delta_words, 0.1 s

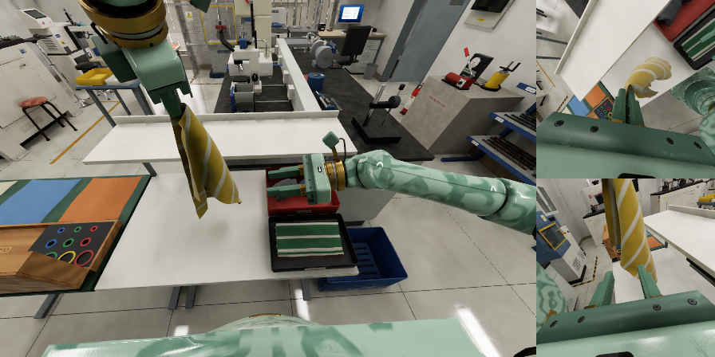R 12 317 272, -97 25 5, 6 1 100, 41. L -164 144 296, -19 90 38, 54 42 -73, 3. Base. Head -3 48. Camera 686, 0 74 67, 100 0 0

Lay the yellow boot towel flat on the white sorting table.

R left 8 up 1 near 1 L left 2 away 2 ccw 5 open 3 B500500500 E499500
